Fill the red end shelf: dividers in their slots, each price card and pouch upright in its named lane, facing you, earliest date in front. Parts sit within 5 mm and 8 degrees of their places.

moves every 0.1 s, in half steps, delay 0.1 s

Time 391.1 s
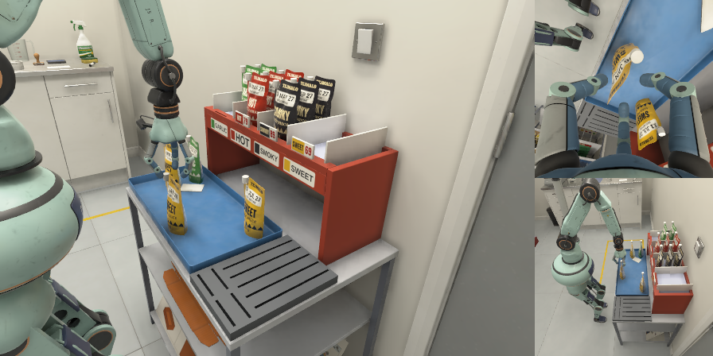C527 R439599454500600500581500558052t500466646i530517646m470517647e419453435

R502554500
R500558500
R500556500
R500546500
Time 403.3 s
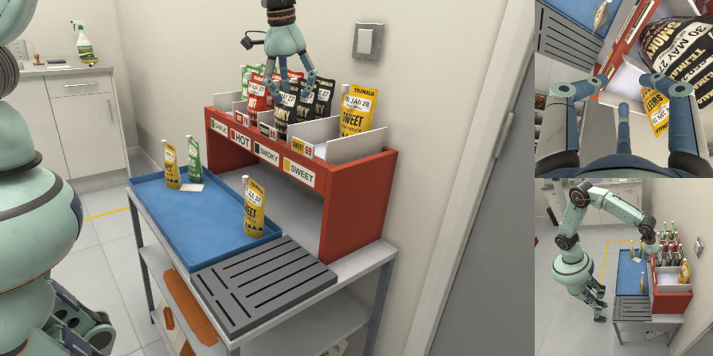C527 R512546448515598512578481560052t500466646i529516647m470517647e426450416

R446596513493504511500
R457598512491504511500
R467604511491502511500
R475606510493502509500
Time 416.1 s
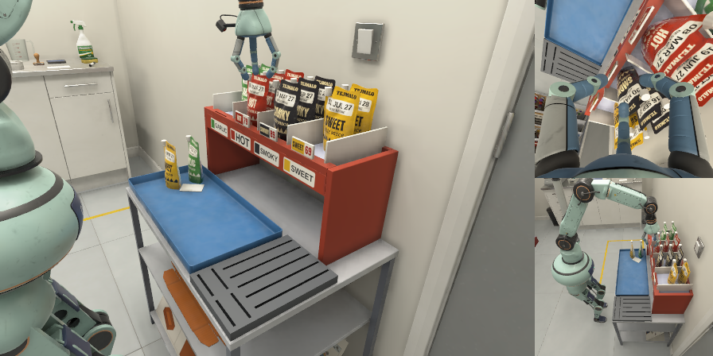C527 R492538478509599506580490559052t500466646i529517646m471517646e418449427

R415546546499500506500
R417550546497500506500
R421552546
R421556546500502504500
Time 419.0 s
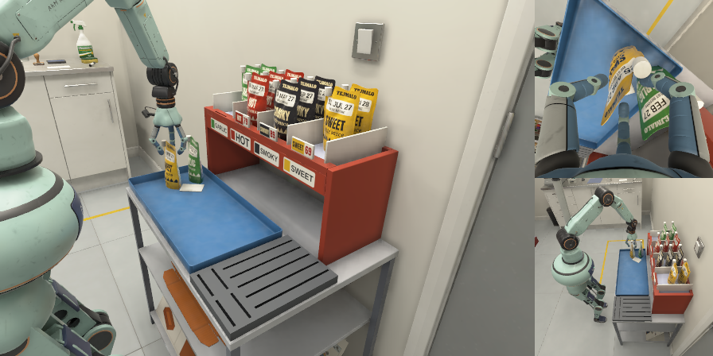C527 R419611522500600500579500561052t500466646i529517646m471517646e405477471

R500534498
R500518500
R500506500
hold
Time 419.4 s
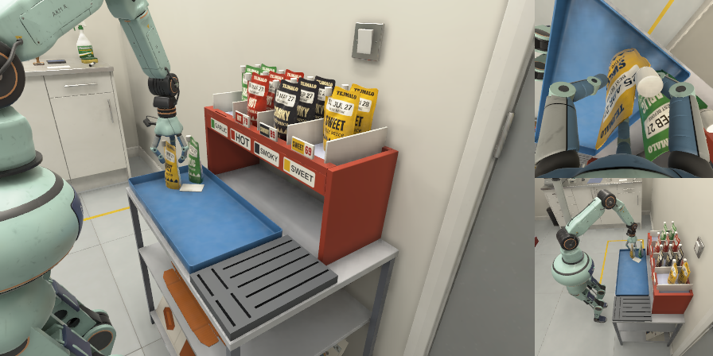C527 R419618522500600500579500561052t500466646i529517646m471517646e406483474

hold
Rt500504500i496498500m504498500
hold
Rt500504500i496498500m504498500
Rt500504500i496498500m504498500
Rt500504500i496498500m504498500
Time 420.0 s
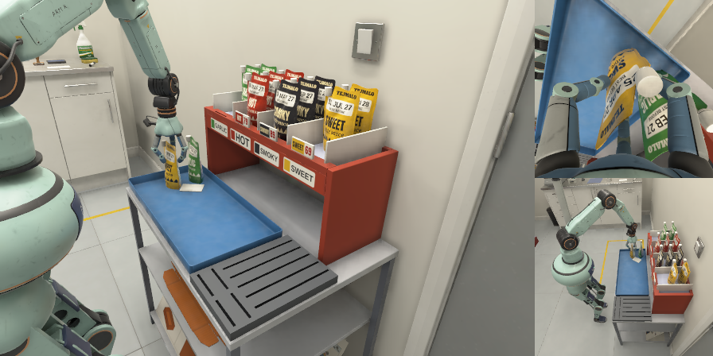C527 R419618522500600500579500561044t500470646i526515646m474515646e406483474

Rt500504500i496498500m504498500
Rt500504500i496498500m504497500
Rt500505500i496497500m504497500
Rt500505500i496497500m505497500
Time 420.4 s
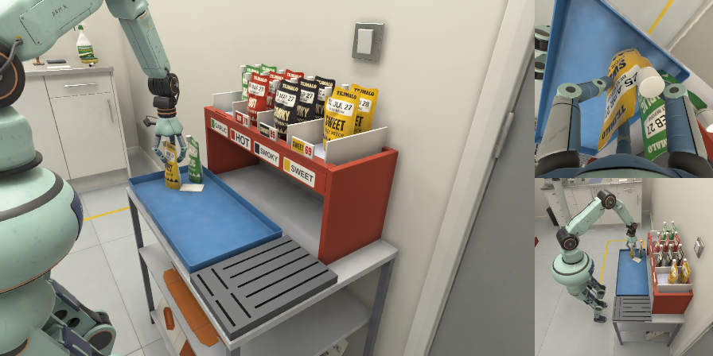C527 R419618522500600500579500561036t500473647i523513647m477513647e406483474

Rt500505500i495497500m505497500
Rt500506499i494497499m506497499
Rt500507499i494496499m507496499
Rt500507499i494496499m507496499
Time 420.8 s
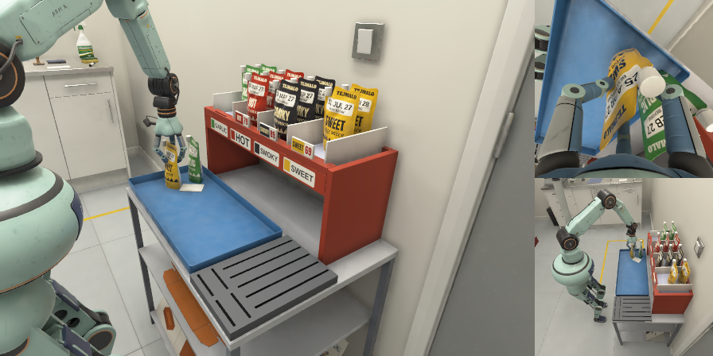C527 R419618522500600500579500561030t500477647i520512648m480512648e406483474

Rt500502499i494496499
Ri494496499m502499499
Rt500503499i497497498m505498498
Rt500508497i493496496m509495496
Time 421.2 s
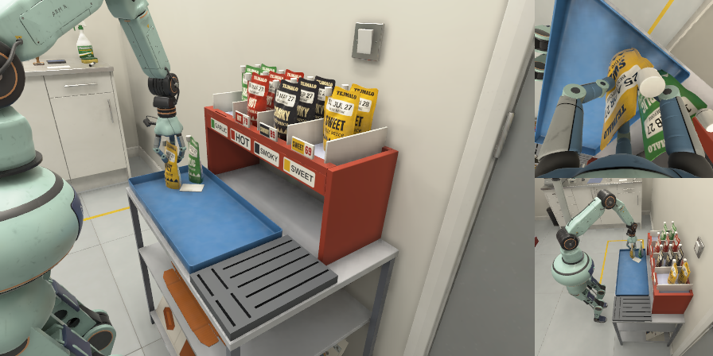C527 R419618522500600500579500561028t500476648i517510648m481511648e406483474

Rt500512496i489493494m513492494
Rt500513495i487492493m515491493
hold
R500490500
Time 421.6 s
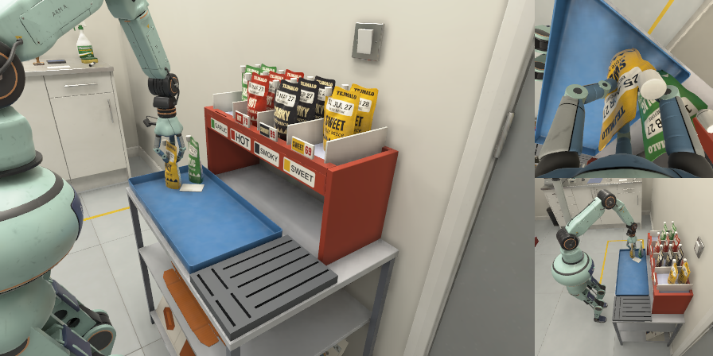C527 R419618522500600500579500561019t500481647i515509646m486508646e406483474

R500474500
R500464498
R500462496
R507466489
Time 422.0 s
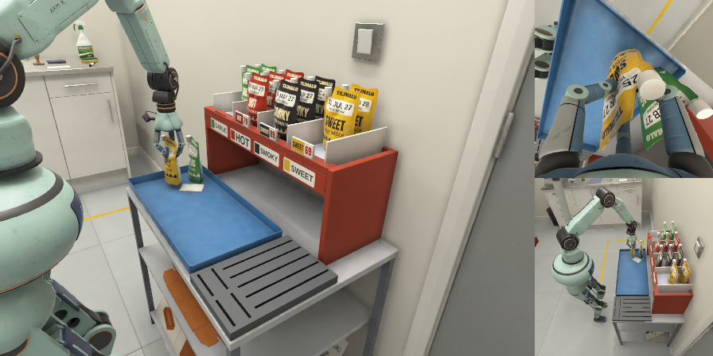C527 R419612521500600500579500561018t500481647i515508646m487508646e405480472

R517472474
R527470452
R539460435
R548454422
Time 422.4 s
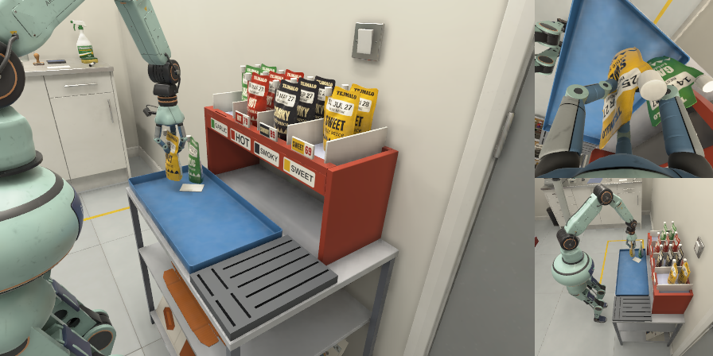C527 R424606514500600500579500561018t500481646i515508646m487508646e407473467

R552452417
R552452419
R552452419
R554450419
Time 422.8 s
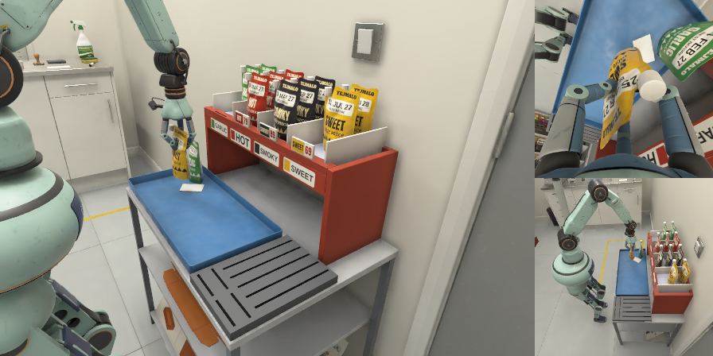C527 R435595496500600501579499561017t500481647i515508646m487508646e412462454

R556448419
R558448419
R558450421
R560450424498502500500
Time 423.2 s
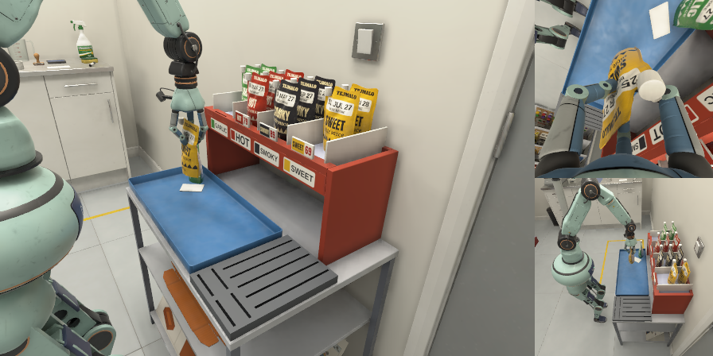C527 R448584478500600501579499561017t500481647i515508646m487508646e414453439

R560448425
R564446426
R563448430498502500500
R565446432
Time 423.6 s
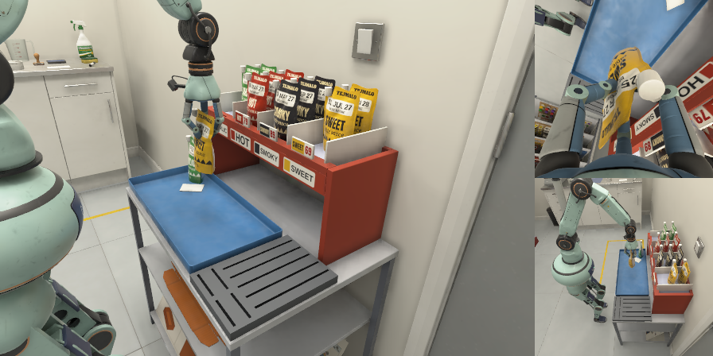C527 R462573462500600501580500561017t500481646i515508646m487508646e414447427

R569444432
R571446437498502500500
R574444441
R580442448
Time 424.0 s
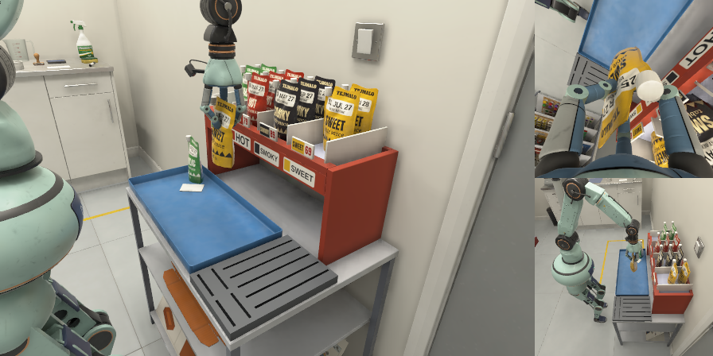C527 R478561447500600500581500559017t500481646i515508646m487508646e415445419

R583442456500502500500
R586442466
R589442473
R594446483498502498500
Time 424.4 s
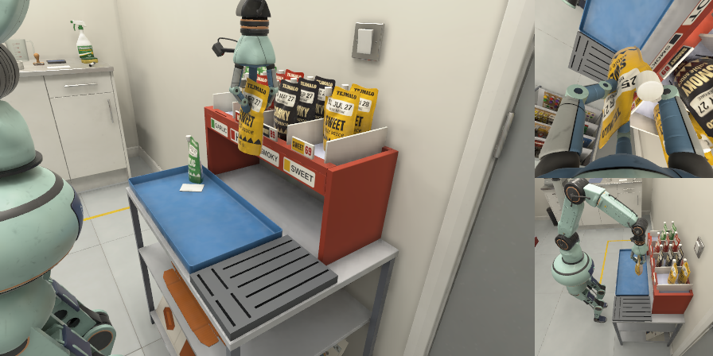C527 R496548438499600501581500559017t500481646i515508646m487508646e421447415

R597450495
R600460510
R600472522
R593492531500502500500
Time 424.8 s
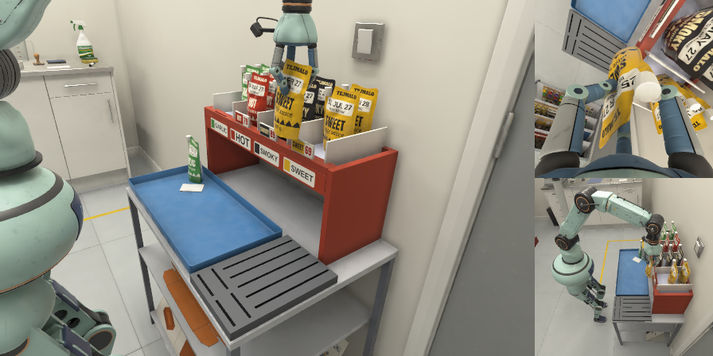C527 R518539438500600500582500558017t500481646i515508646m487508646e434456416

R579516534
R559540532
R538558524
R521558514
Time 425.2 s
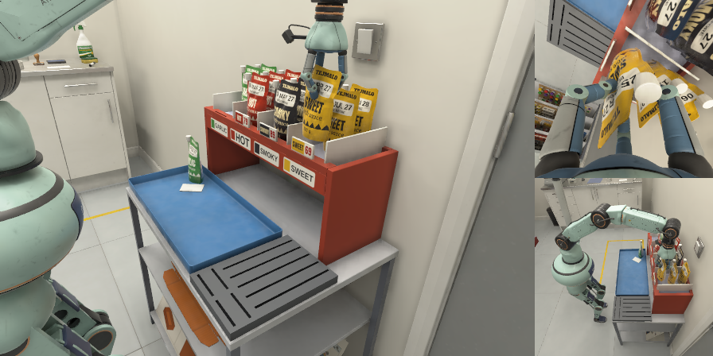C527 R533545445499600500582501557017t500481646i515508646m487508646e449475420

R508544505
R502528502
hold
R500500500
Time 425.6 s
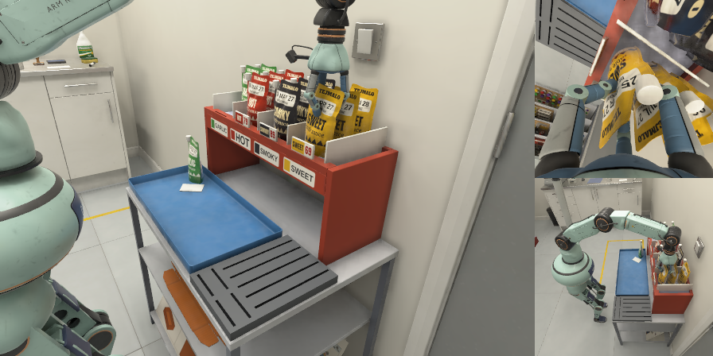C527 R535554446499600500582501557017t500481646i515508646m487508646e452480422

hold
hold
hold
hold
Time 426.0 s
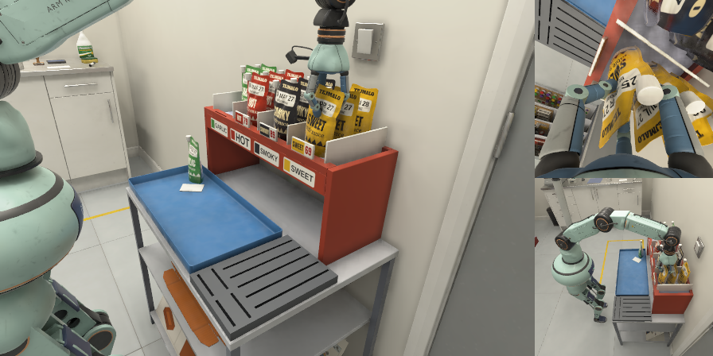C527 R535554446500600500582500557017t500481646i515508646m487508646e452480422

hold
R500498498498496498500
R502500496496492496500
R502502498496494498500
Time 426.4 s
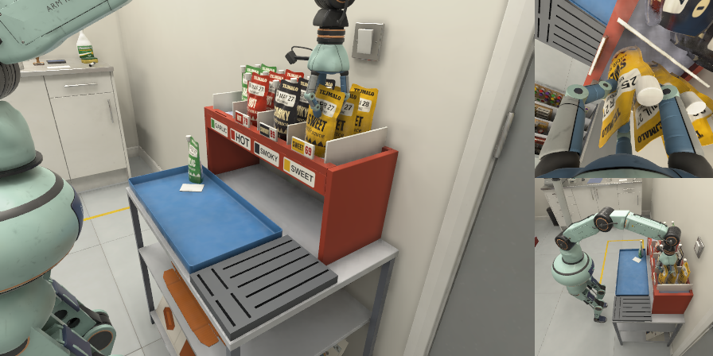C527 R535554446501600499581500559017t500481646i514508646m487508646e452480422

R502504498496496498500
R502508500
R500510500
hold
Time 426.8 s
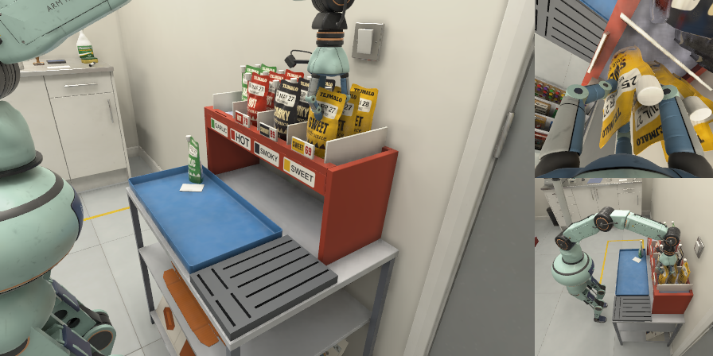C527 R536556446502600497579500561017t500481646i514508646m487508646e452480422

hold
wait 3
R500502500
Rt500503498i496498498m503498497
Rt500492500i507504500m492505500
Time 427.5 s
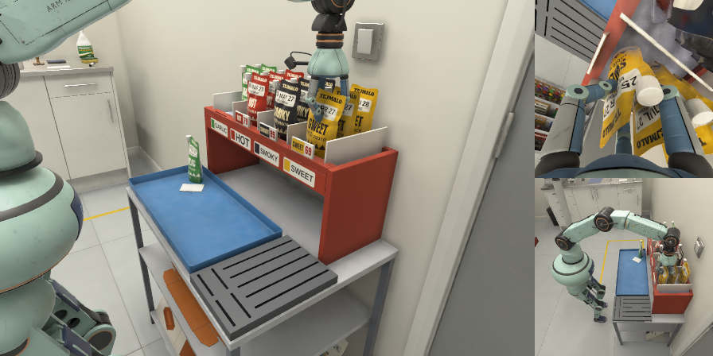C527 R536556446502600497579500561017t500482646i514508646m487507646e452480422

Rt500485500i514509501m484509501
Rt500486500i514509501m484509501
Rt500490500i513508501
Rt500497500i505503500m495503500
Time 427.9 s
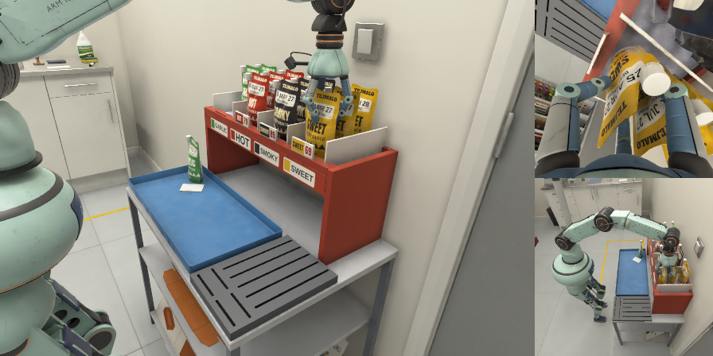C527 R536557446502600497579500561043t500469647i525514646m476514647e452480422

hold
Ri499499500
hold
hold
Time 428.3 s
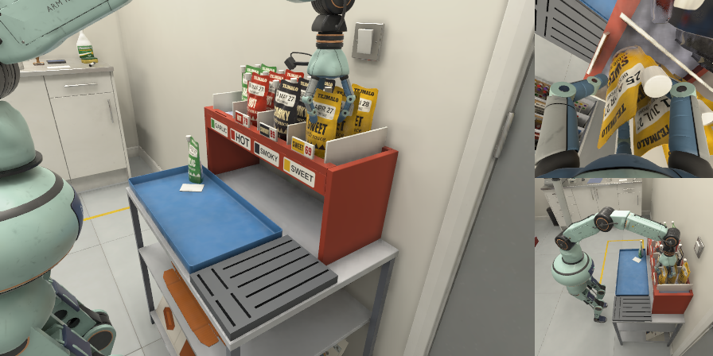C527 R536557446502600497579500561053t500466647i530518647m471517647e452480422

hold
hold
hold
hold
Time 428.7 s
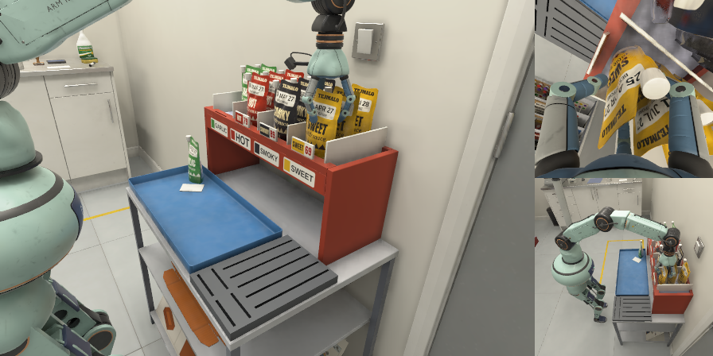C527 R536557446502600497579500561052t500466647i530517647m471517647e452480422

hold
hold
hold
hold
